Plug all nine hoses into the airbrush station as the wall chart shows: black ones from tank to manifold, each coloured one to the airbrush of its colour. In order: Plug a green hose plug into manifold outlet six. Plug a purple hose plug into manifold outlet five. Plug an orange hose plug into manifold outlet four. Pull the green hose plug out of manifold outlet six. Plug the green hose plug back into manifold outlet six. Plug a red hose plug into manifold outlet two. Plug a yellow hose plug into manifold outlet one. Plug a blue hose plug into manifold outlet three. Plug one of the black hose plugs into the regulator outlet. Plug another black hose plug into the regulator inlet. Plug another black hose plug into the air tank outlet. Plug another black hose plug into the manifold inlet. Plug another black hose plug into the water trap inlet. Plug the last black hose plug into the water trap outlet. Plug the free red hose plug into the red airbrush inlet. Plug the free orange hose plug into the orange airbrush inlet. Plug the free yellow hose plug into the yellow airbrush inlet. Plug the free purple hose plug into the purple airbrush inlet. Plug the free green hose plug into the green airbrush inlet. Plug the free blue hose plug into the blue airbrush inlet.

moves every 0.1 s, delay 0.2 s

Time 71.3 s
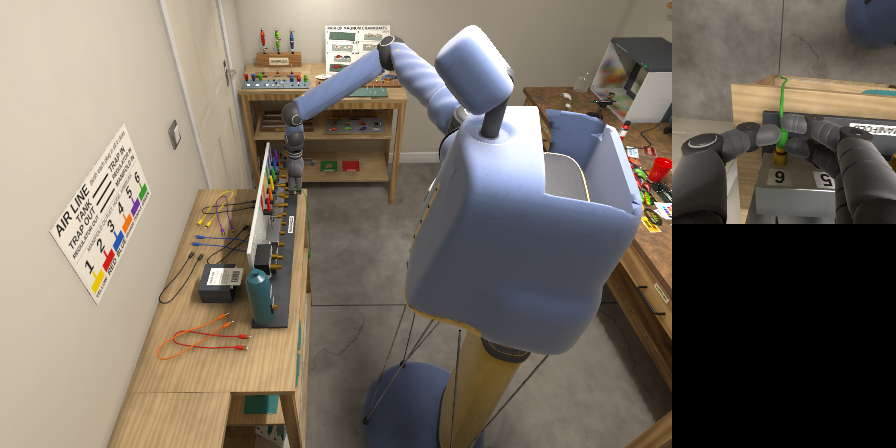C543 R456786613495600500505500400002t500485660i515505662m485512661e551651644

hold
hold
hold
hold
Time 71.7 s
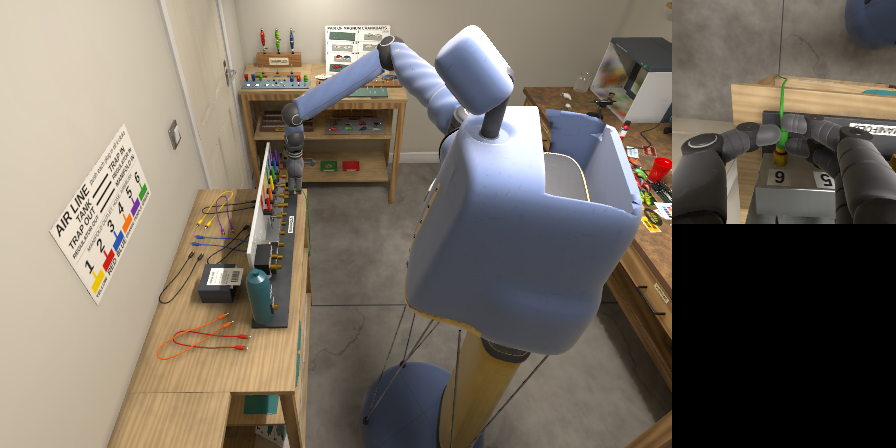C543 R456786613495600500505500400002t500485660i515505662m485512661e551651644

hold
hold
hold
hold
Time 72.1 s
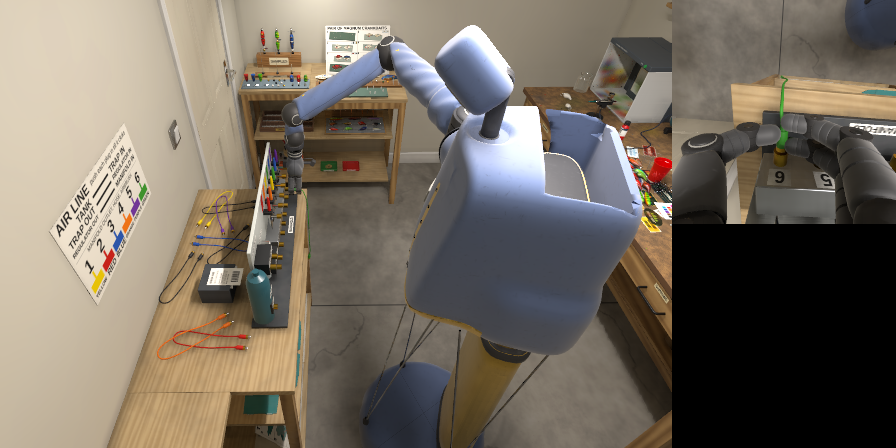C543 R456786613495600500505500400002t500485660i515505662m485512661e551651644

hold
hold
hold
hold
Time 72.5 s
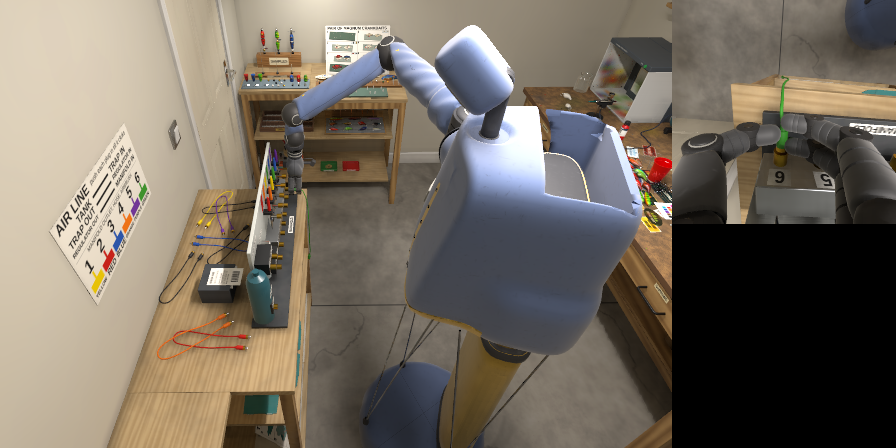C543 R456786613495600500505500400002t500485660i515505662m485512661e551651644

hold
hold
hold
hold
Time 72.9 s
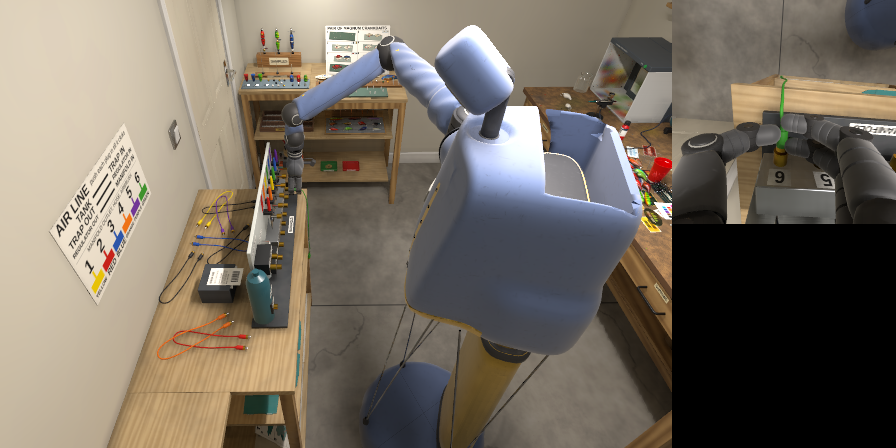C543 R456786613495600500505500400002t500485660i515505662m485512661e551651644

hold
hold
hold
hold
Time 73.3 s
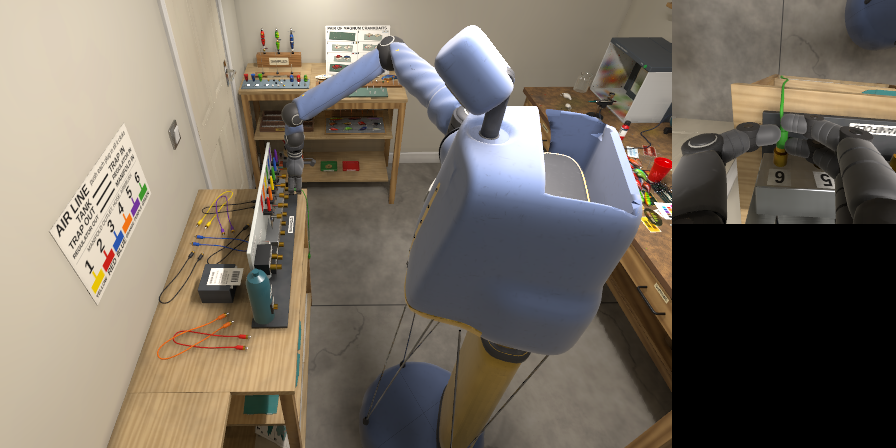C543 R456786613495600500505500400002t500485660i515505662m485512661e551651644

hold
hold
hold
hold
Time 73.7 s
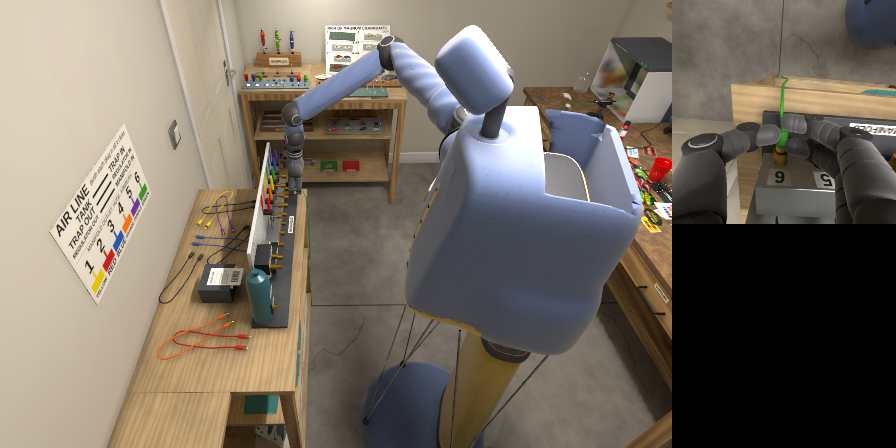C543 R456786613495600500505500400002t500485660i515505662m485512661e551651644

hold
R498499499t500520487i500484489m500484491
R500498499501500500500t500512492i500493493m500492494
R501498499t500499498i500509498m500503498
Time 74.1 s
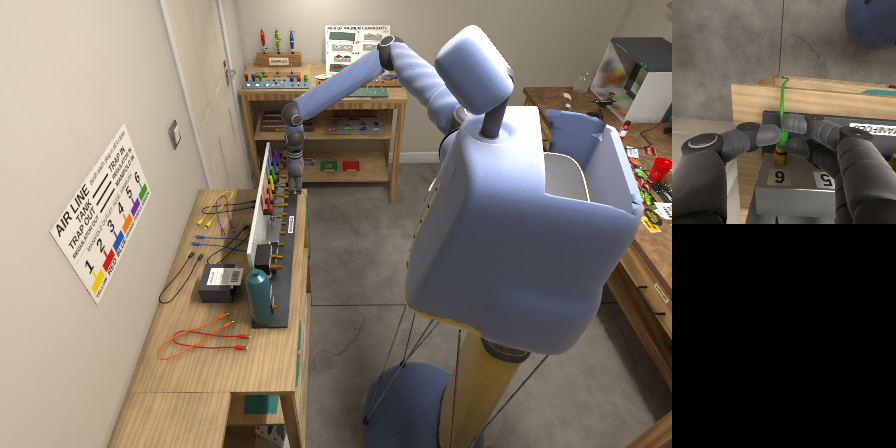C543 R456786613495600500505500400001t500485660i515505662m485512661e551651644

Rt500492499i500513499m500510499
R500498498t500491500i500517499m500510500
Rt500491501i500516500m500509501
Rt500497500i500507500m500504500
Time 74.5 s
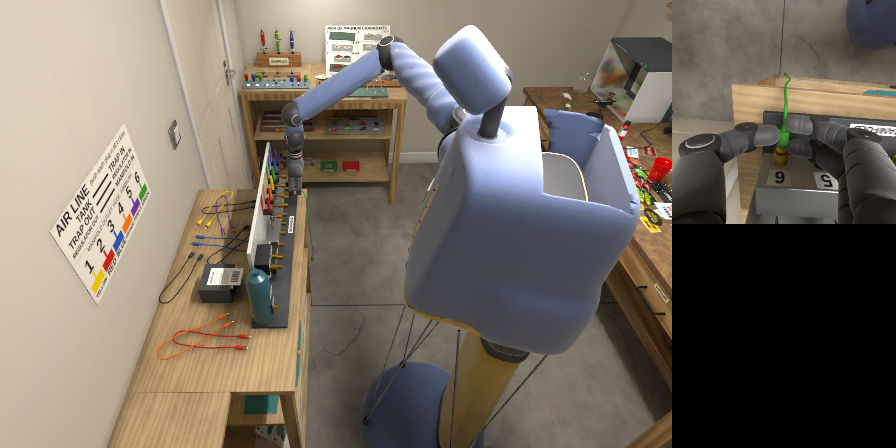C543 R456786613495600501505501400007t500483658i515511659m485515659e551651644

R502497499i500501500m500501500
R507489500
R513480504500499500500m500499500
R520476518500495500500
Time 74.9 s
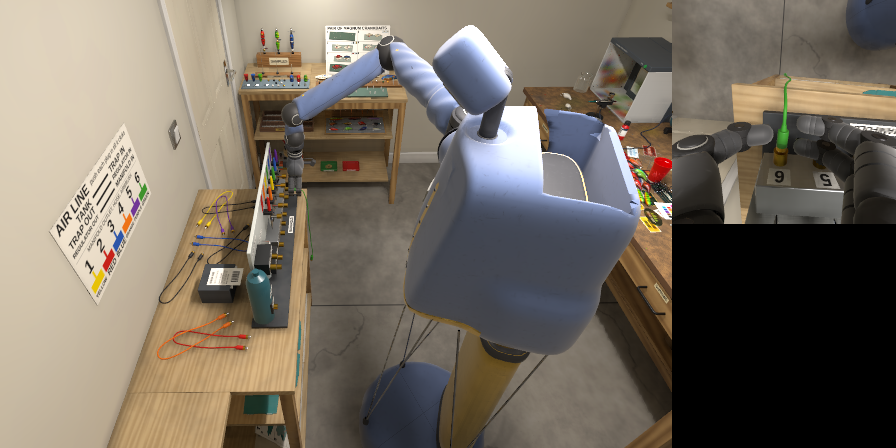C543 R456786613495600501505501400025t500476659i515523660m485523660e552651644

R526477534500491500500e536491508
R527483547499486500500
R523490554499483500500
R512496557500483499500
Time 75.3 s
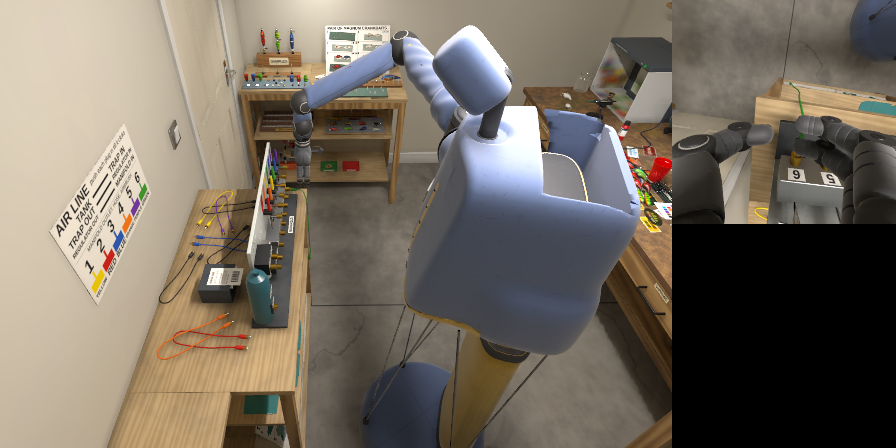C543 R464777624494600500514501401024t500476659i515522660m485522660e563648647

R496498552501483499500e494497499
R472498538501483500500e467495494
R452498524501483500500e449496490
R439498510501482500500e436499485
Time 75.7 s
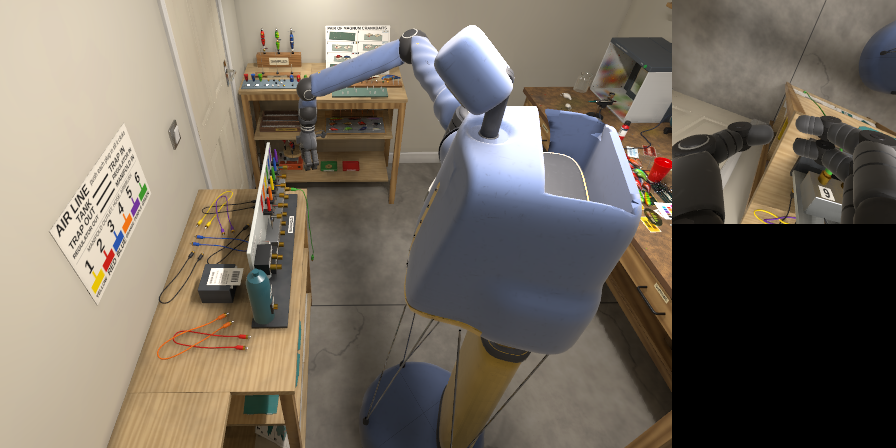C543 R467776644495600498536500407024t500476659i515522660m485522660e571647649

R436499502501482501500e431501480
R436499498501482501500e431501476
R437498497501482501500
R436498496501482501500
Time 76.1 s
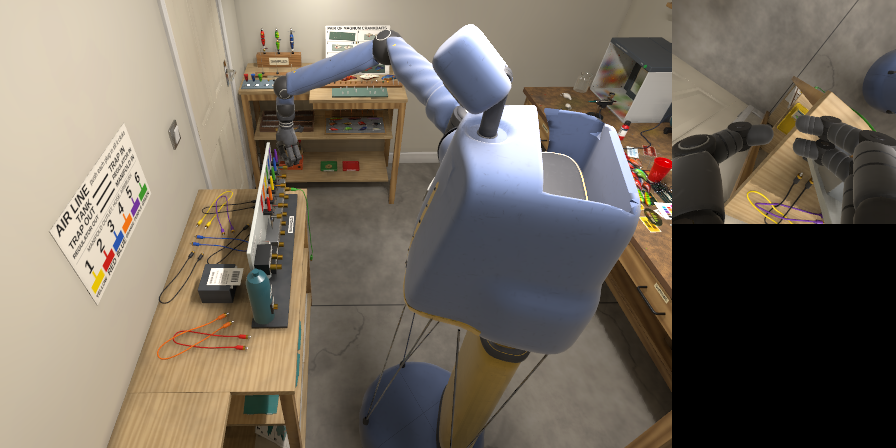C543 R441776651496600496561499421024t500476659i515522660m485522660e548645642

R437498494501483501500e432520464
R438501486501482501500
R443503476501482501500
R452502461501482501500
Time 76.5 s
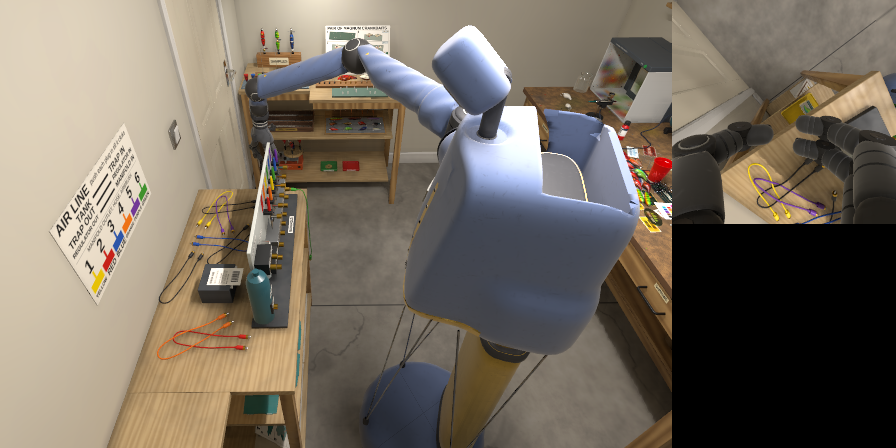C543 R414776649497600494580499440024t500476659i515522660m485522660e521648629

R462502449501482501500
R477503442501482501500
R486504438500482500500
R490504437499482500500
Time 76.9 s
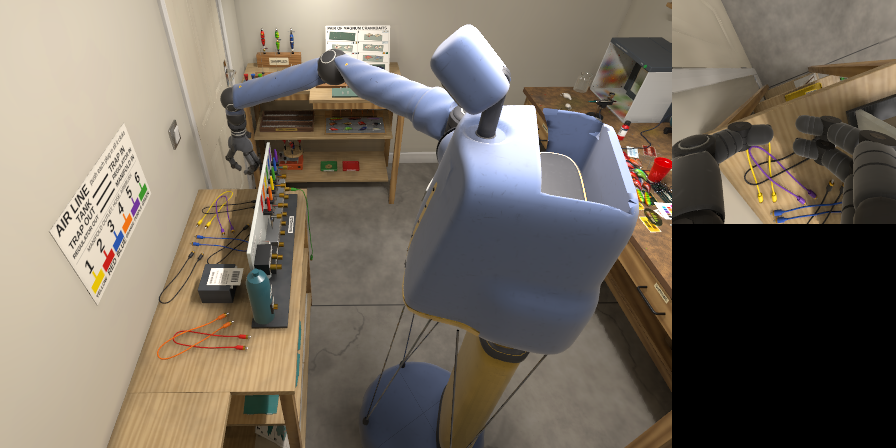C543 R397778635498600494592500460024t500476659i515522660m485522660e501651613

R490505436499483500500e481499483
R490504436500483500500e480498481
R491504436500482500500e479500478
R491504436499482500500e478502476
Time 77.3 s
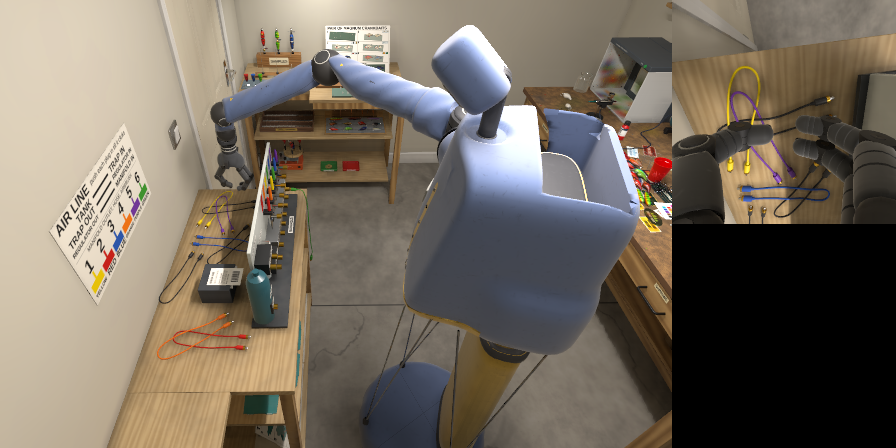C543 R392780609499600493599500485024t500476659i515522660m485522660e495649608

R491504437499482500500e477502474
R491504438499482500500e476504471
R492506441499483500500e477505472
R493510449499486500500
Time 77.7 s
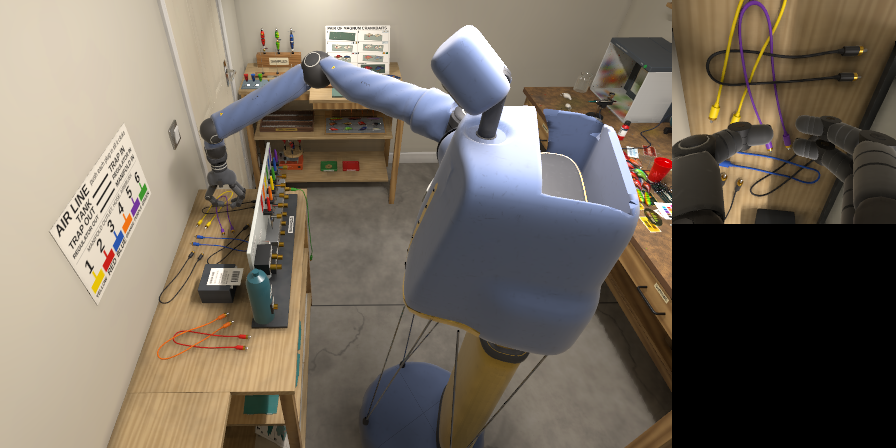C543 R388783579501600493599500515024t500476659i515522660m485522660e487647599

R495512459499490500500
R498513475500494500500
R499513487500497500500
R500508496
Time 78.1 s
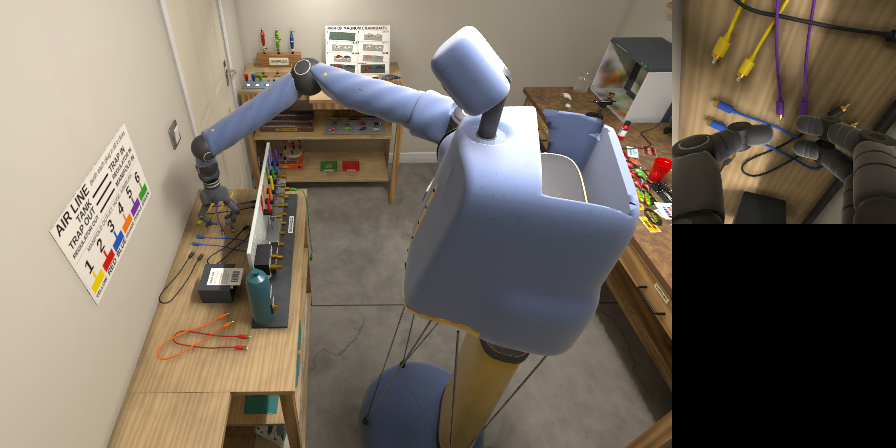C543 R386787561503600493595499532024t500476659i515522660m485522660e480649588

R501502498
hold
hold
R498505506500499501500
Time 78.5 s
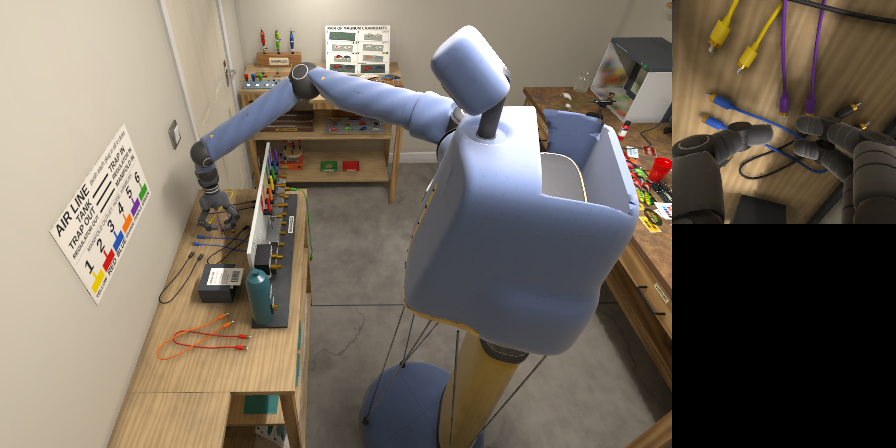C543 R386791558503600493594499535024t500476659i515522660m485522660e478652586

R495513513t500503499i500498499m500498499e497520496
R495518516t500502500i500498500m500499500e496529496
R495517512t500504498i500497499m500497499e497527494
R498514507t500508496i500493497m500493497
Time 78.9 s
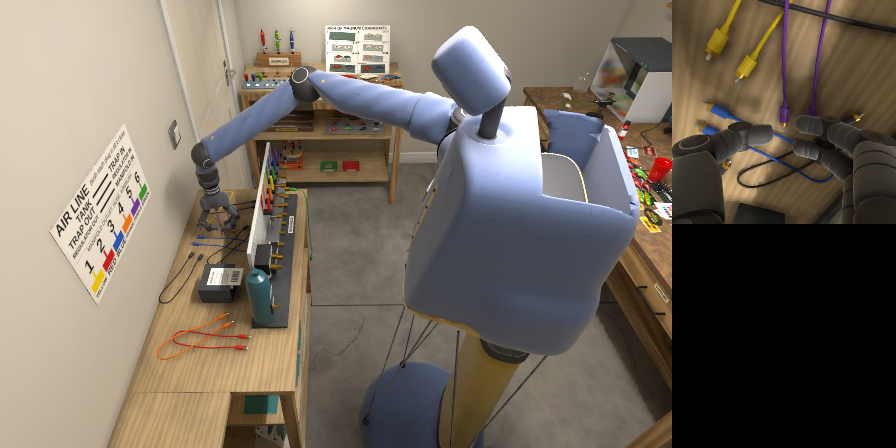C543 R384795561503600493593500536022t500477658i515522659m485521660e478654586

R499510502500499501500t500501500i500499500m500499500
R496504498500498501500t500498502i500501501m500502501
R492500496500497500500t500495503
R489499494500496500500
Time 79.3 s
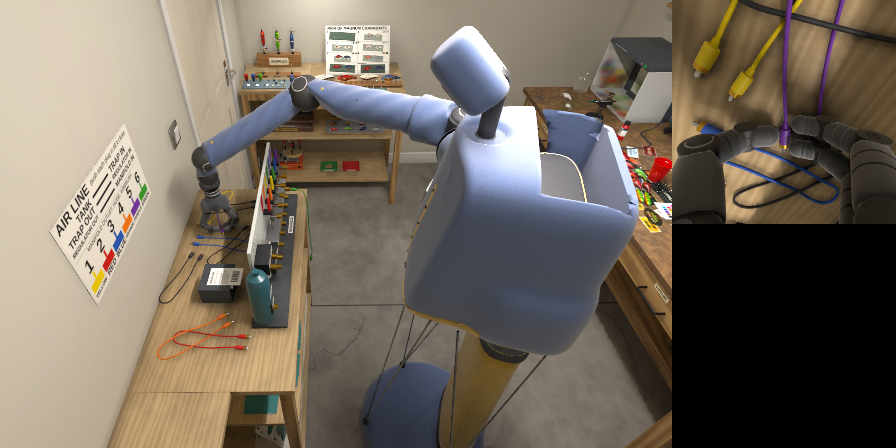C543 R383801564503600492593500536012t500483656i515517658m485517658e477662585

R488499495500495500500i500501501m500501501
R492498496
R498498498
R504500500
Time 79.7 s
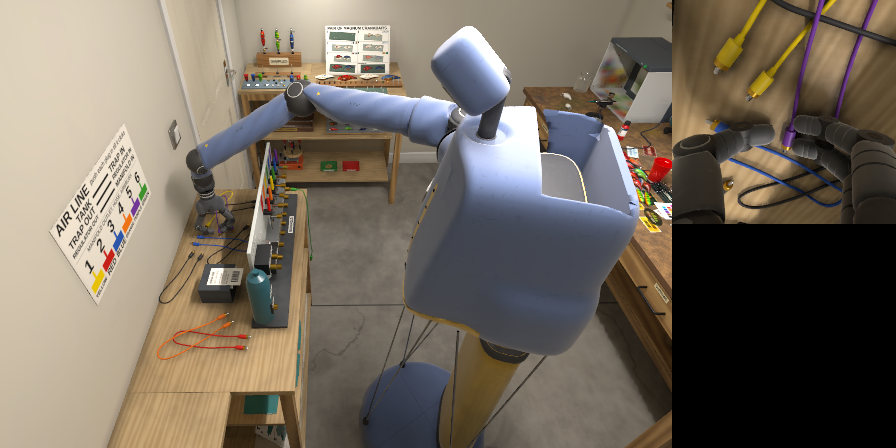C543 R378801562504600492591500542020t500478659i515520660m485521660e474663579

R506501501
R505503500
R502503499
R501502499
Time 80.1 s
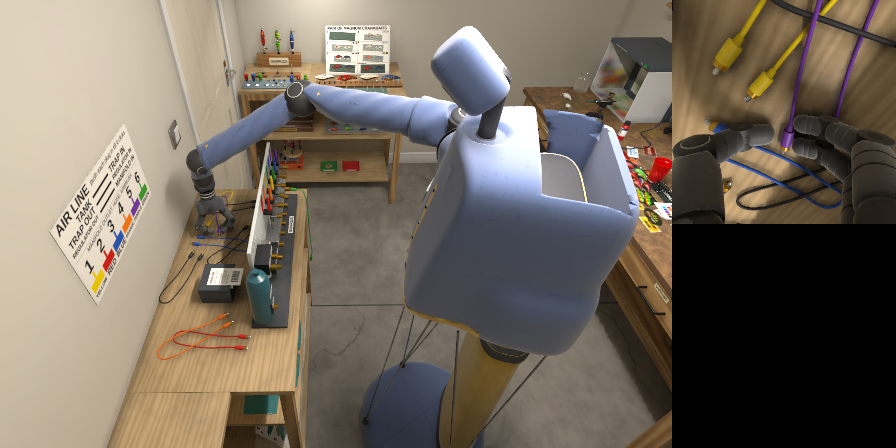C543 R379802563503600492591500542020t500478659i515520660m485521660e474663579

hold
hold
Ri500501501
R502500499
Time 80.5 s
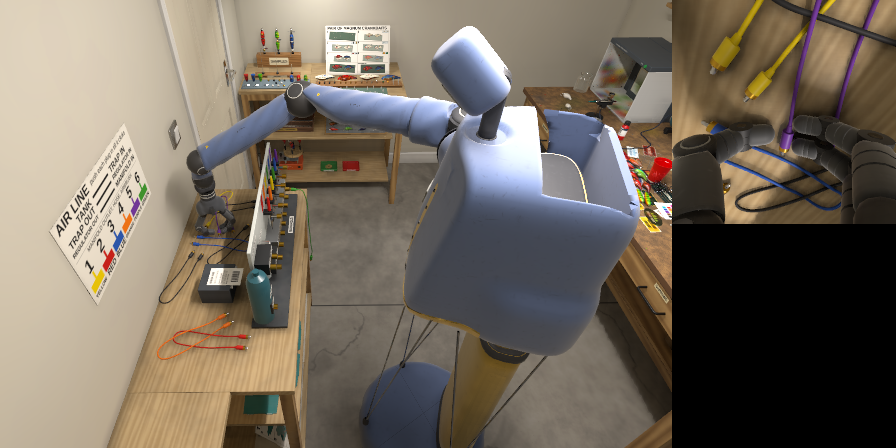C543 R379802563503600492591500542020t500478659i515520659m485520660e474664579

R504499500
R504499501
hold
Ri500502502
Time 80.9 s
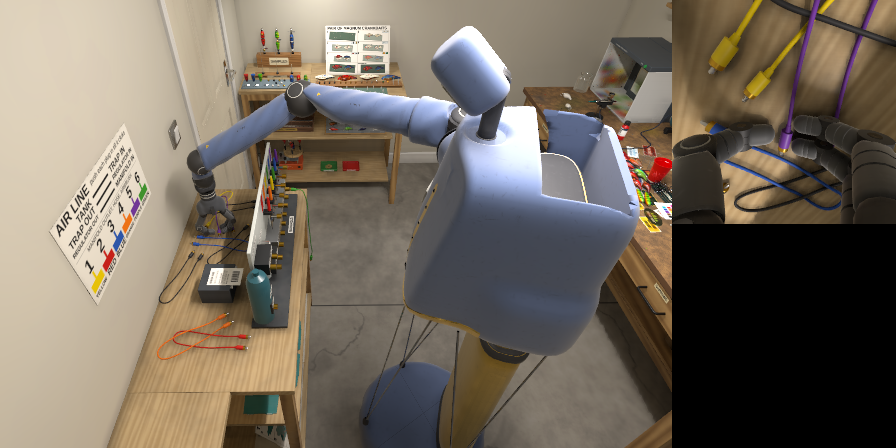C543 R380802563504600492591500542020t500478659i515520659m485520660e474664579

R502499499
hold
hold
hold
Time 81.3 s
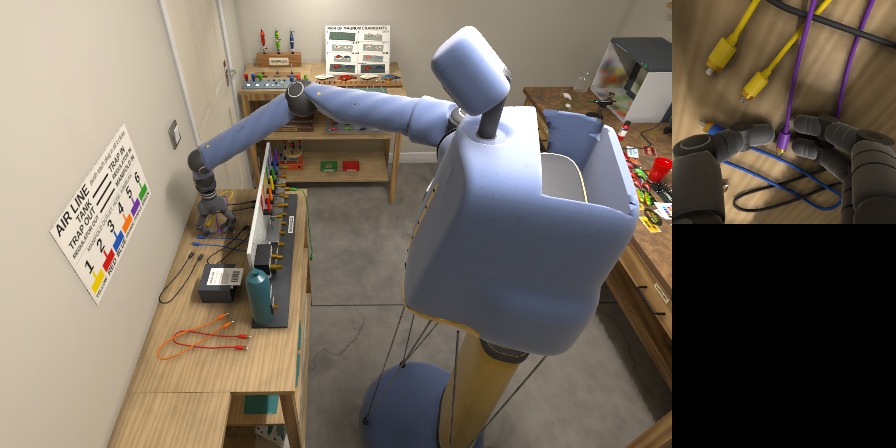C543 R380802563503600492591500542020t500478659i515520660m485520660e475663580

Rt500505500i500497501m500496500
Ri500496501m500495500
Rt500505500i500496501m500495500
Rt500504500i500495500m500495500
Rt500503500i500495500m500495500
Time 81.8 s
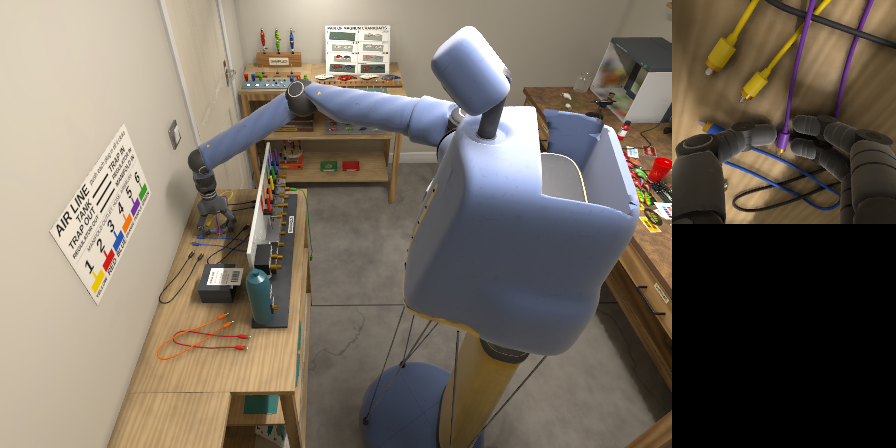C543 R380802564503600492591500542014t500481659i515518660m485518660e475663580

Rt500503500i500495500m500495500
Rt500498500i500495501m500500499
Ri500495500m500501499
Ri500495500
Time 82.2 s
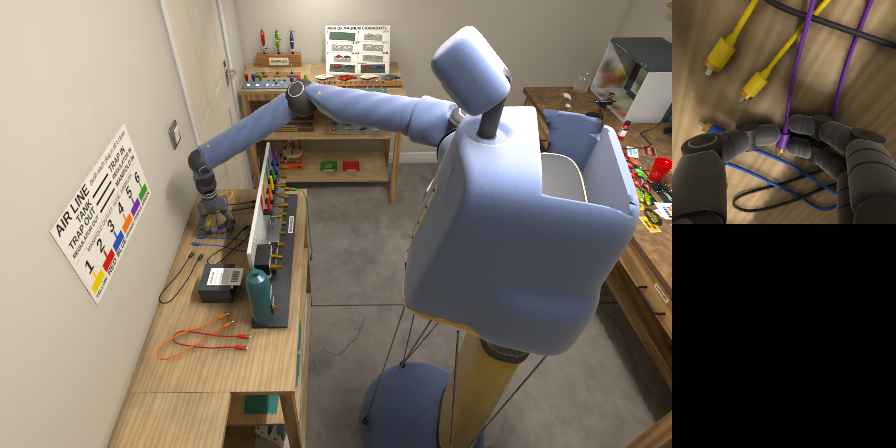C543 R380802564503600492591500542007t500484659i515513660m485513661e475663580

Ri500495500
Ri500495500
Ri500495500
Rt500505498i500498499m500498499
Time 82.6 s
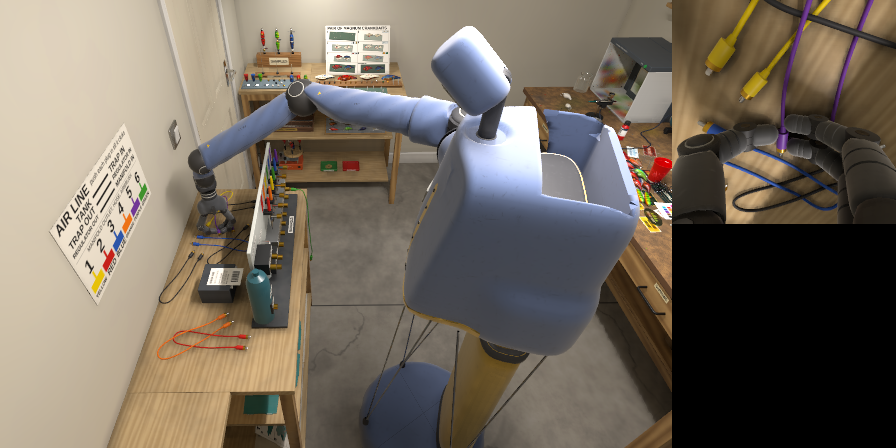C543 R380802564503600492591500542008t500481659i515509660m485514660e475663580

Rt500512494i500493496m500492497
Rt500518489i500488492m500487493
Rt500519488i500486491m500485492
Rt500517490m500487493
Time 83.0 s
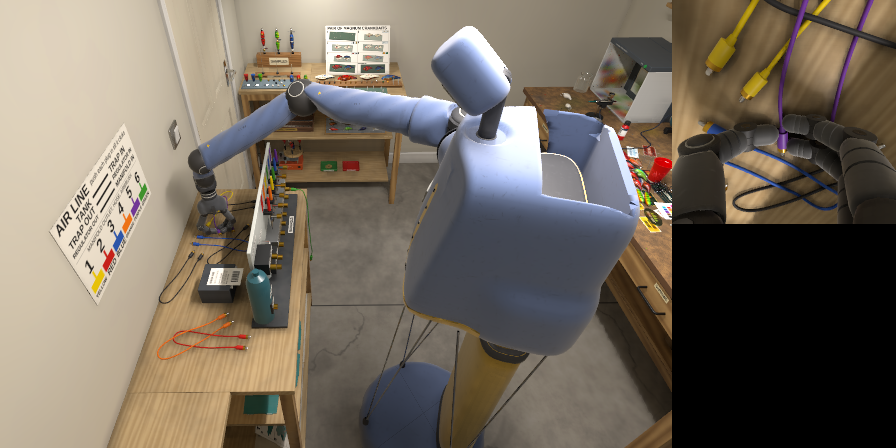C543 R380802564503600492591500542005t500483659i515507660m485514660e475663580

Rm500486493
Ri500485491
R501497498t500517489
R501494498
R501489499t500516490i500486492
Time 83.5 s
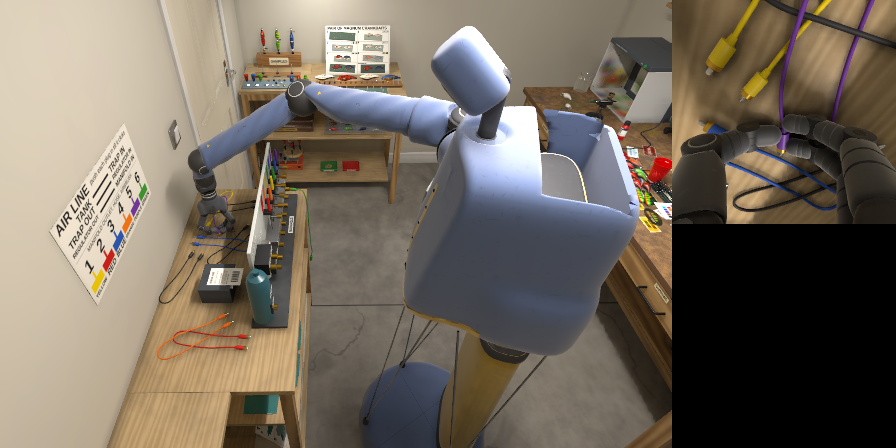C543 R380802563503600492591500542002t500485658i515507660m485513659e475663580

R501486499t500513493i500489494m500489495
R501483499
R501483499
R501489499
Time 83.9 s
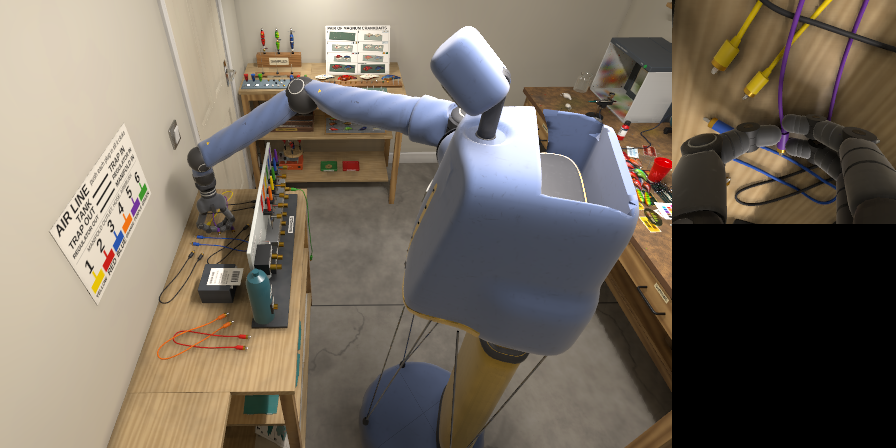C543 R380799563503600492591500542002t500485658i515507660m485513660e475661581

R501496498
hold
hold
R501486499
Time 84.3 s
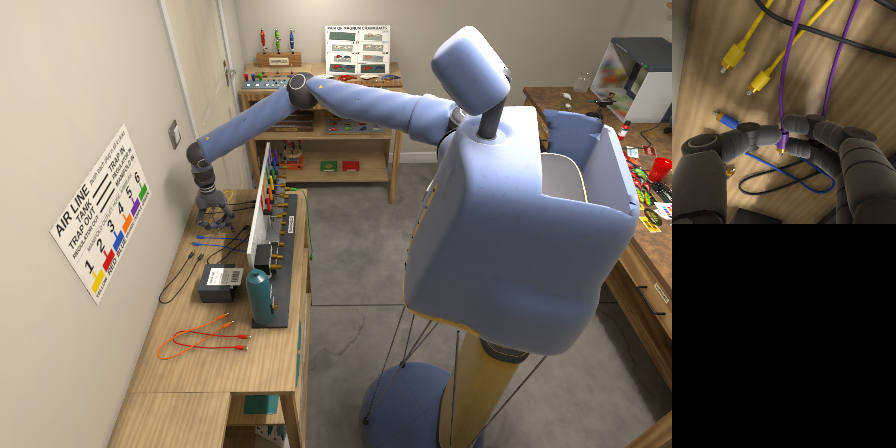C543 R380795563503600492591500542002t500485658i515507660m485513660e476658582

R501473498501502500500
R499460497501514500500t500514492i500487493m500488494
R499454495500527500500t500513492i500488493m500489494
R498447495500536500500t500514492i500487493m500488494
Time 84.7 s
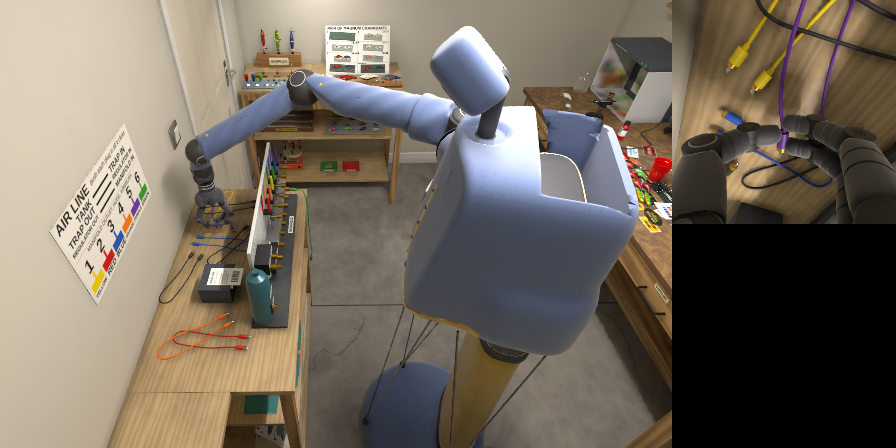C543 R380790563503600493591500541002t500485659i515507660m485513660e476655584

R500443494500540499500t500516490i500486491m500487492
R503441495500542499500t500518489i500485491m500485492e511481513
R505440496500542500500t500519488i500484490m500485491e513479514
R508441497499542500500
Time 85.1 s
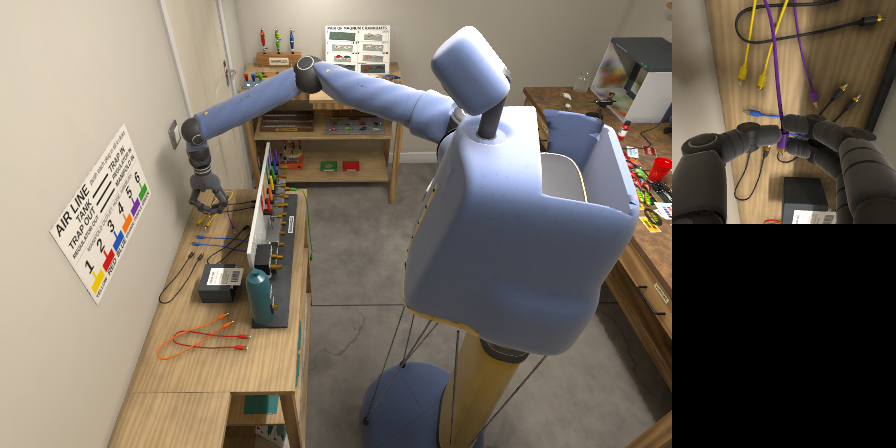C543 R379769562499600492600501494002t500485659i515507661m485513660e481647591

R509442498499542500500m500484491
R508442501499542500500e513479511
R507443502499541501500e512463505
R506442504499540501500e512447498
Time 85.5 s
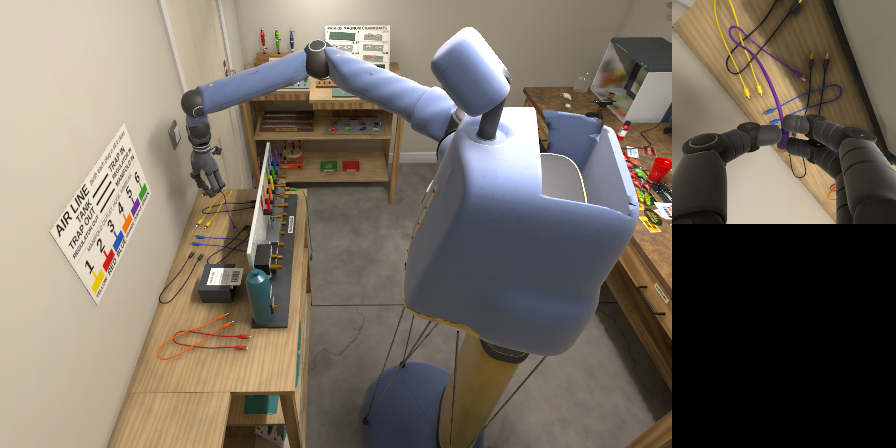C543 R382745561493600493578501437002t500486659i515507661m485513660e489638600

R506441505499540501500e512440492
R505443505499535501500e511451492
R505449504500526501500e509461491
R504455502500515501500e507468491
